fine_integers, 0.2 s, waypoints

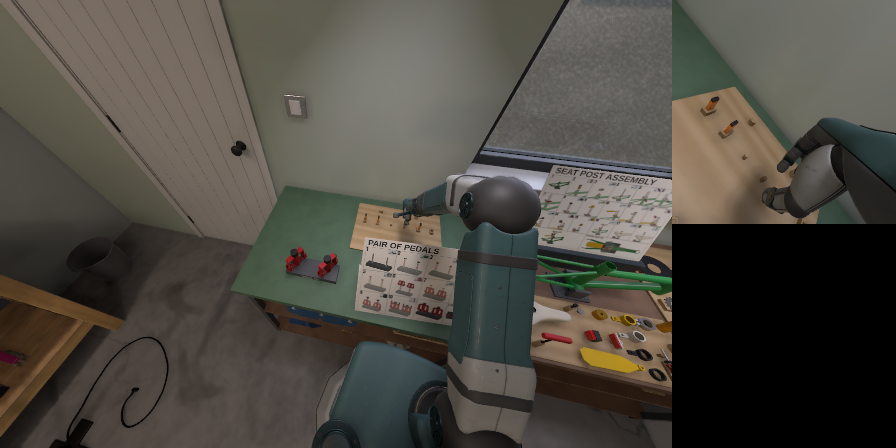R 660 192 137, 0 -6 -100, 94 35 -2, 13, tips 16 27 125, 15 66 125, 7 44 74. Base. Head 25 52. Camera 8 205 858, 56 26 -79, 42 -91 0
66006,19213,13708,17657,25571,-691,1316,1558,2673,12452,1503,6626,12539,665,4352,7385,0,0,0,4357,9078

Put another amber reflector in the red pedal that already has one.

69478,15420,11795,18436,24782,-426,1304,1548,2668,12454,1486,6617,12536,660,4358,7382,7,0,-2,4352,9077
